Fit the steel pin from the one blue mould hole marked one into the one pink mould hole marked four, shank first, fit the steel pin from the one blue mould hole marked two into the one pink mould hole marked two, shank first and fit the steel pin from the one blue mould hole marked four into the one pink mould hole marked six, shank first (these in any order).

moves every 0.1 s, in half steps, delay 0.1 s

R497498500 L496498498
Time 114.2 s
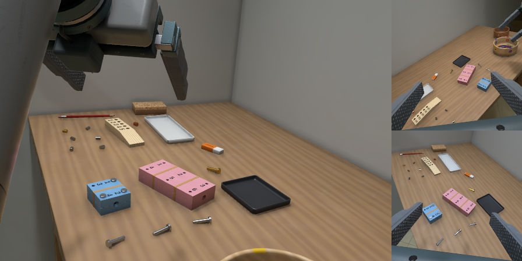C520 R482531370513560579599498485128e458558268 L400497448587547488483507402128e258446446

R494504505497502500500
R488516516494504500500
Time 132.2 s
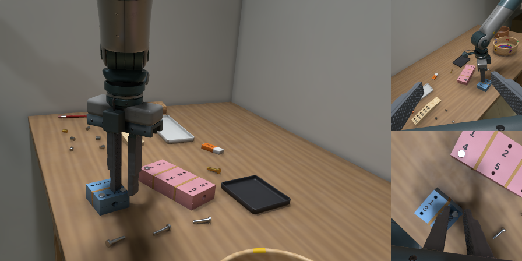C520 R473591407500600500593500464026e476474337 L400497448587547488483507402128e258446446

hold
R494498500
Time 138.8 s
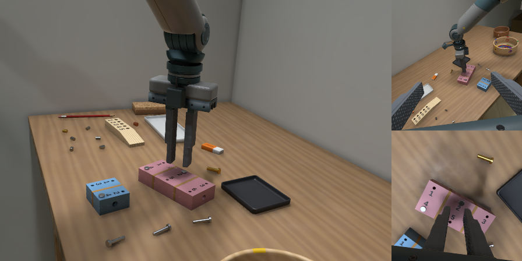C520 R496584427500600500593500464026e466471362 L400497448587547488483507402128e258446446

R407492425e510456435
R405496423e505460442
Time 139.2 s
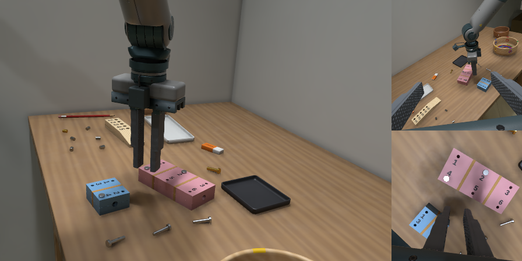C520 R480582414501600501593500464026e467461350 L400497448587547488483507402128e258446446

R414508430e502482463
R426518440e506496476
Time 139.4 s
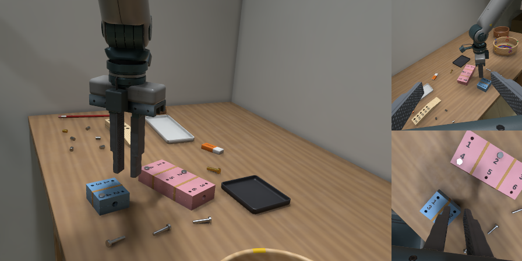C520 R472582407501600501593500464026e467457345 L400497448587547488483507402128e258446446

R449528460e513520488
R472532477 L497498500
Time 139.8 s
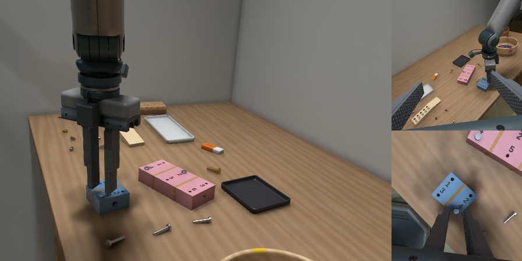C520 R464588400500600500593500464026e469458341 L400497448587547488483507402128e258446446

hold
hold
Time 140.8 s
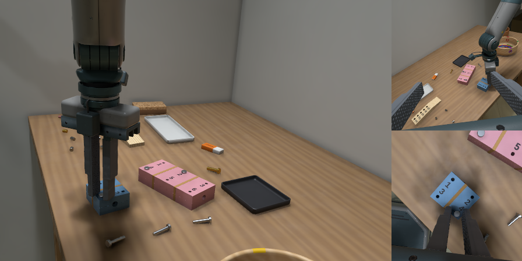C520 R464591400500600500593500464021e469460343 L400497448587547488483507402128e258446446

hold
R499500499
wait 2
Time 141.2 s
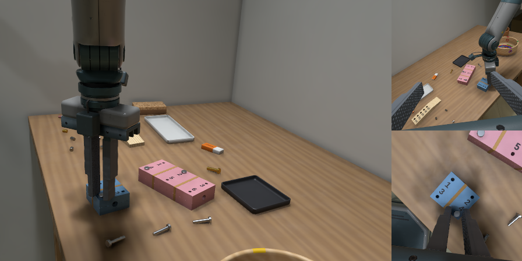C520 R464591400500600500593500464021e469460343 L400497448587547488483507402128e258446446

hold
R497498500500500500479
hold
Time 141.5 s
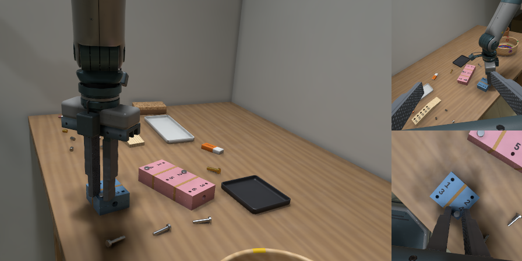C520 R464591400500600500593500464021e469460343 L400497448587547488483507402128e258446446

hold
hold
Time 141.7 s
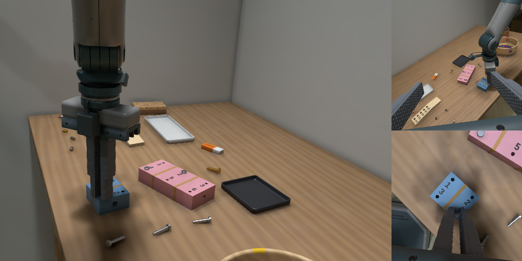C520 R464591400500600500593500464011e469460343 L400497448587547488483507402128e258446446

R499496499
R499490499497500500500
R497484500
R497476500
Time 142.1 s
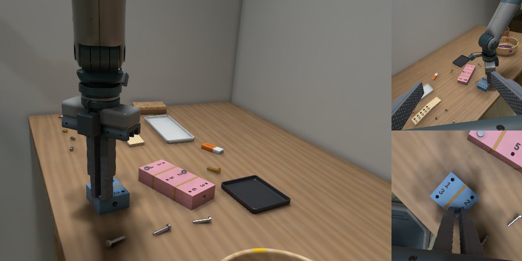C520 R464591400500600499593500464011e469460343 L400497448587547488483507402128e258446446

R496470498
R497466497
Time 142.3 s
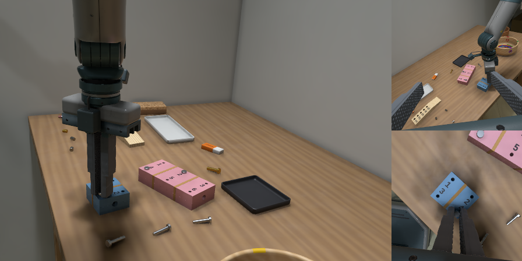C520 R464589401500600498593500464011e469459343 L400497448587547488483507402128e258446446

R499462499
R499460499
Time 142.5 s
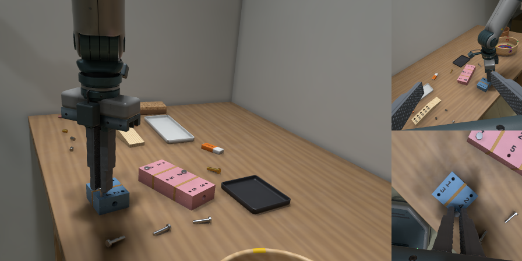C520 R464586401500600499593500464011e469458341 L400497448587547488483507402128e258446446

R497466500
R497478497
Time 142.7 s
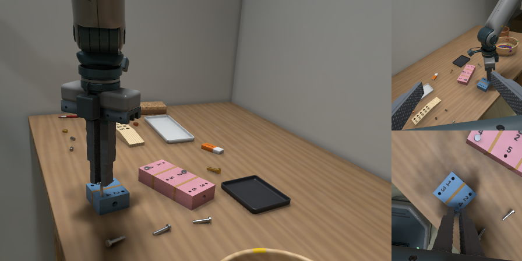C520 R464583401500600499593500464011e468456340 L400497448587547488483507402128e258446446

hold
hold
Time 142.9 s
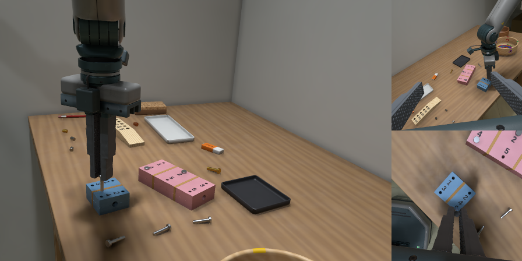C520 R464581401500600499593500464011e468455339 L400497448587547488483507402128e258446446

hold
R513490502
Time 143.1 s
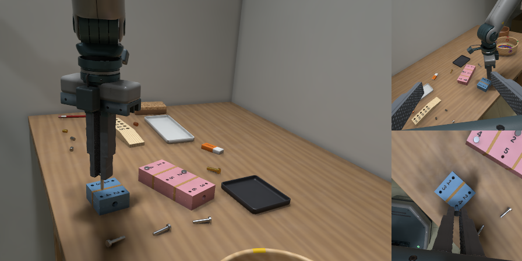C520 R464580400500600498593500464011e468455338 L400497448587547488483507402128e258446446

R532484509
R567480518
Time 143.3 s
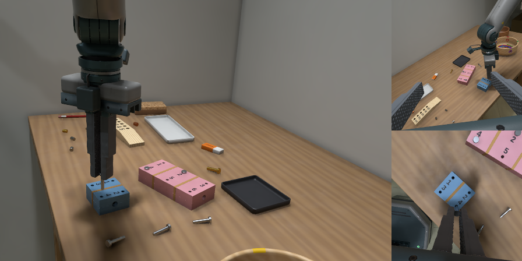C520 R464580401500600498593500464011e468455338 L400497448587547488483507402128e258446446

R596484524
R617488527501500499500
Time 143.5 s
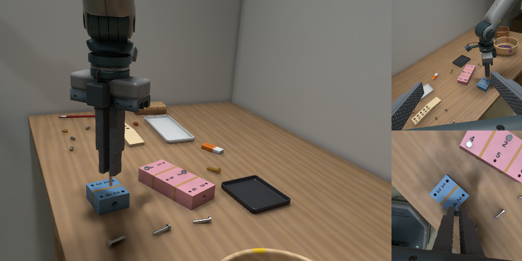C520 R469579402500600499593500464011e469457337 L399497448587547488483507402128e258446446

R624494529
R623500527503500497500
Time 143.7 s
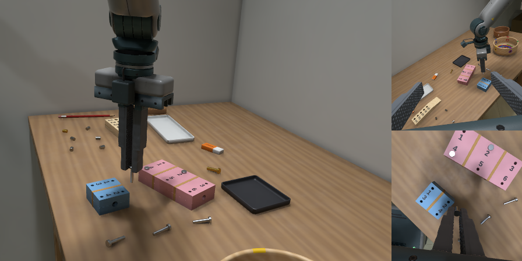C520 R480578405499600498593500464011e471460336 L400497448587547488483507402128e258446446

R615504527
R588512521
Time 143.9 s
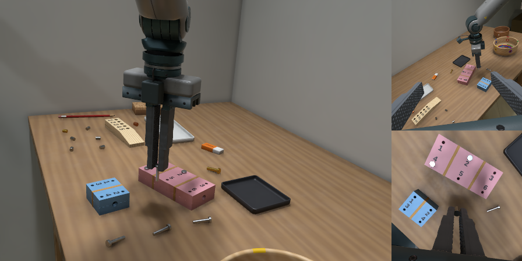C520 R491578407499600499593501464011e473465338 L400497448587547488483507402128e258446446

R557518513
R528518507
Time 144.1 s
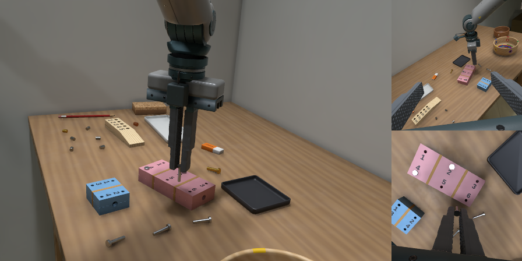C520 R501579409499600499593501464011e474469340 L400497448587547488483507402128e258446446

R508512503
R500504500
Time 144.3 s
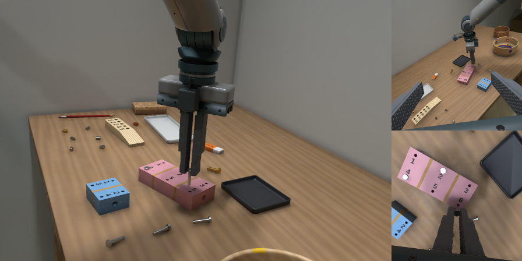C520 R504581410500600499593500464011e474471342 L400497448587547488483507402128e258446446

hold
hold
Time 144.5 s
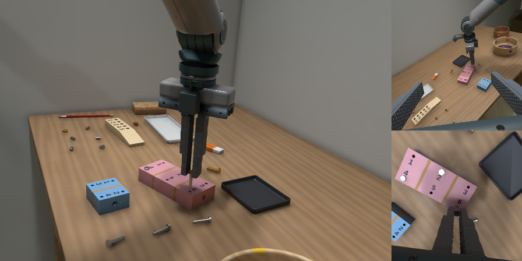C520 R504582410500600500593500464011e474472342 L400497448587547488483507402128e258446446

hold
R497504497
R497510497
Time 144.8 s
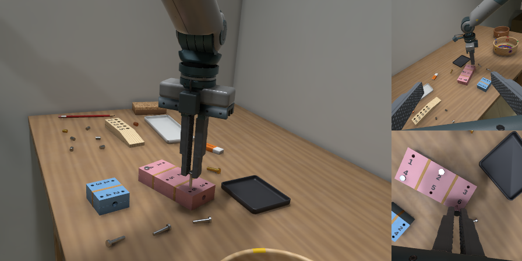C520 R504582410500600500593500464011e474472342 L400497448587547488483507402128e258446446

R497514497
R499512499
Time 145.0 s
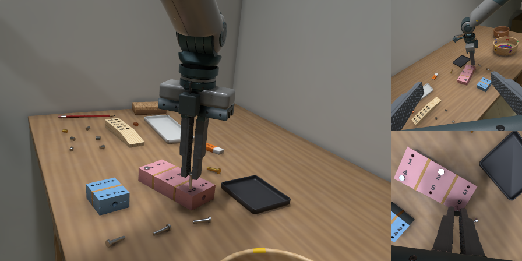C520 R504583410500600500593500464011e474472342 L400497448587547488483507402128e258446446

R497508500
hold
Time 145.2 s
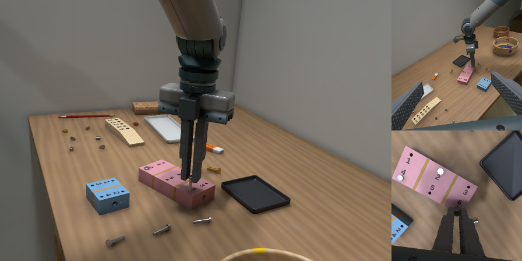C520 R504584410500600500593500464011e475473343 L400497448587547488483507402128e258446446

hold
hold
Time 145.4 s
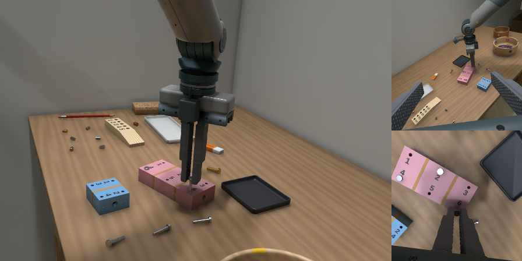C520 R504585410500600500593500464011e475473343 L400497448587547488483507402128e258446446

R497504497
R497512497
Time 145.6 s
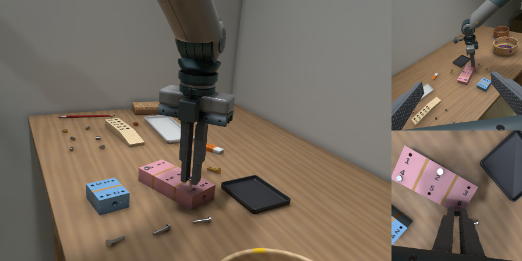C520 R504585410500600500593500464011e475473343 L400497448587547488483507402128e258446446

R499520499
R497524500
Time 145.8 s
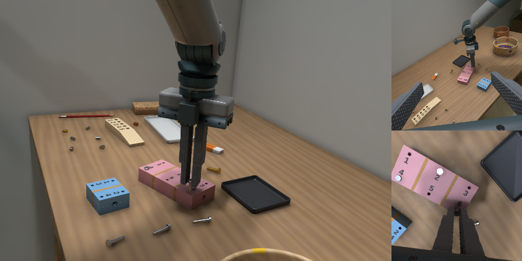C520 R504587410500600500593500464011e475474343 L400497448587547488483507402128e258446446

R497522500
R497518500
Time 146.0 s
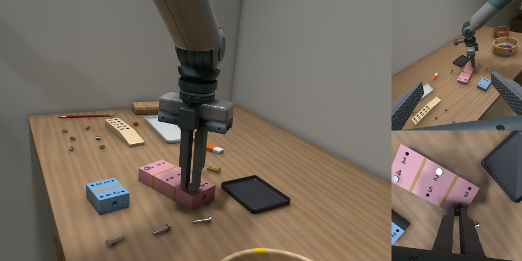C520 R504589410500600500593500464011e475475344 L400497448587547488483507402128e258446446

hold
hold
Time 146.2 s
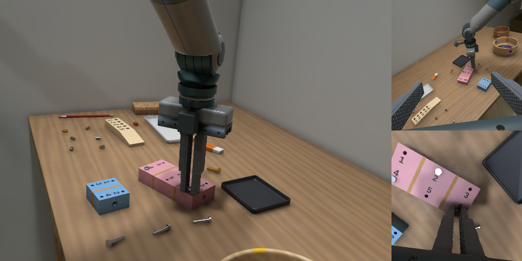C520 R504591410500600500593500464011e475476345 L400497448587547488483507402128e258446446

hold
R497498497500500500510
R497496497500500500515
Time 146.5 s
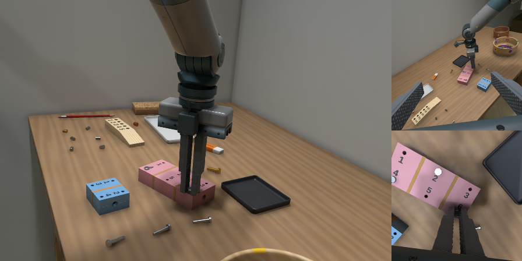C520 R504591410500600500593500464011e475476345 L400497448587547488483507402128e258446446

hold
hold
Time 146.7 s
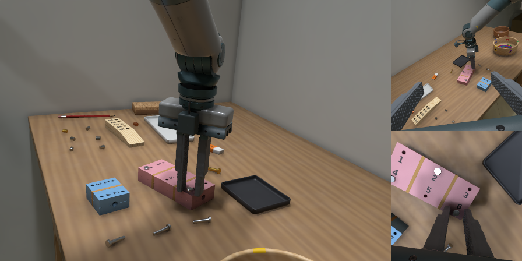C520 R504591410500600500593500464026e475477345 L400497448587547488483507402128e258446446

R497496500
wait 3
R497492500
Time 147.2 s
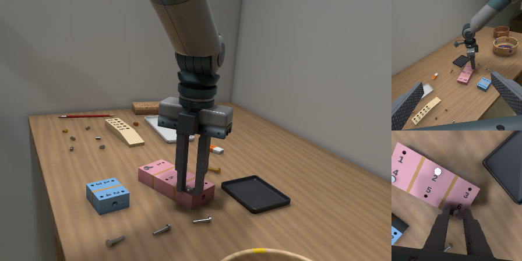C520 R504591410500600500593500464026e475476345 L400497448587547488483507402128e258446446

R497488503
R497492503
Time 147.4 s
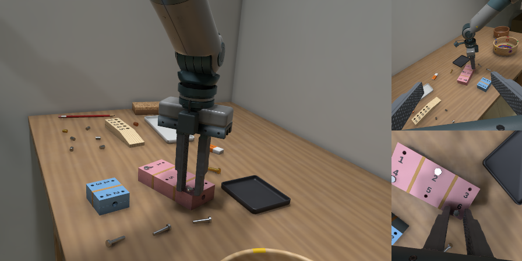C520 R504591410500600500593500464026e475476345 L400497448587547488483507402128e258446446

R497498503
hold
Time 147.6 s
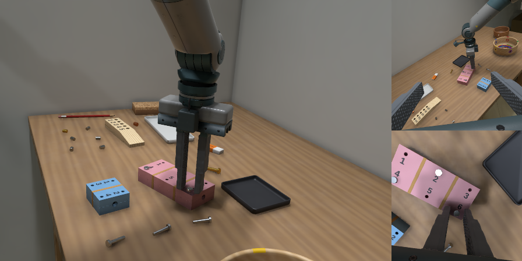C520 R504590411500600500593500464026e475476345 L400497448587547488483507402128e258446446

hold
hold
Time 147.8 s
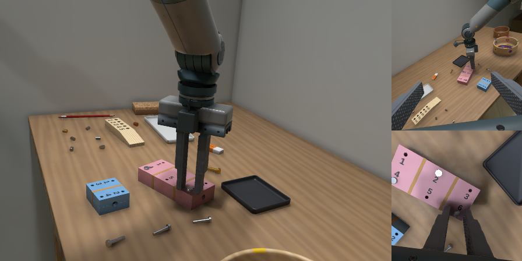C520 R504590411500600500593500464026e475476345 L400497448587547488483507402128e258446446

R499496499501500501474
hold
hold
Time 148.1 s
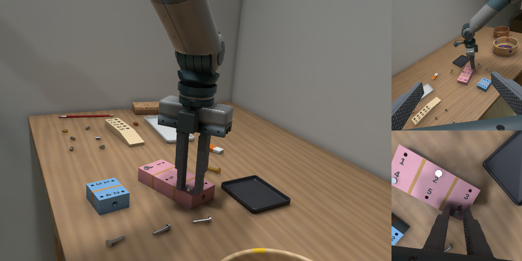C520 R504590411500600500593500464024e475476345 L400497448587547488483507402128e258446446

hold
R497498500
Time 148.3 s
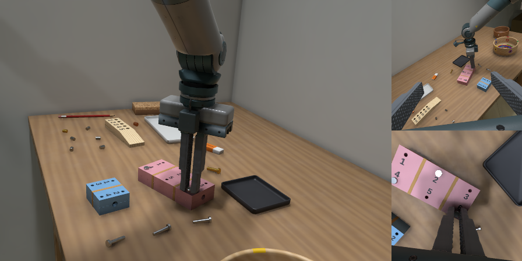C520 R504590411499600500593501464011e475477345 L400497448587547488483507402128e258446446

R497500500
R496502498
hold
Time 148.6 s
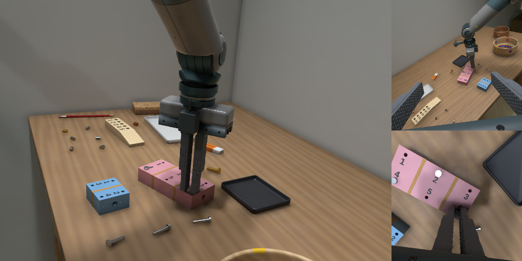C520 R504591411499600500593501464011e475477345 L400497448587547488483507402128e258446446

hold
hold
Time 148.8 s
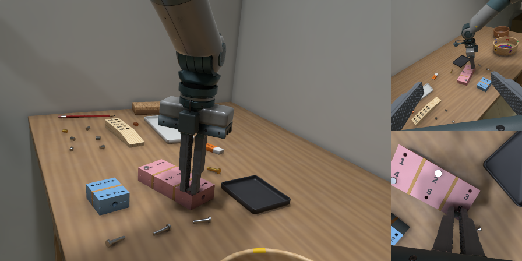C520 R504591411499600500593501464011e475477345 L400497448587547488483507402128e258446446

hold
R499498499500500500510
R499496499499500499515
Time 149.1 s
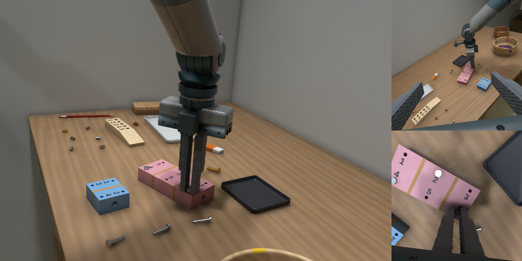C520 R504591411499600500593501464011e475477345 L400497448587547488483507402128e258446446

hold
R497492500
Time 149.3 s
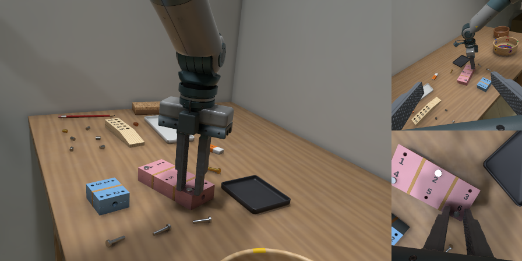C520 R504591411499600500593501464026e475477345 L400497448587547488483507402128e258446446

R496482498
R496470498501500499517
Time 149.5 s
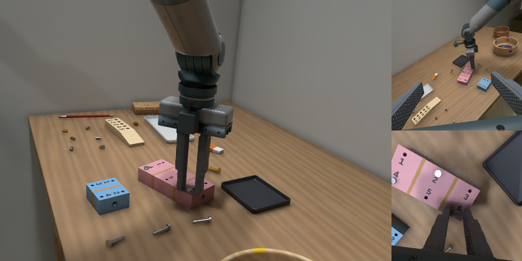C520 R504591411500600500593500464026e475476345 L400497448587547488483507402128e258446446

R495452497507500493500
R492438494512500487526e497456457
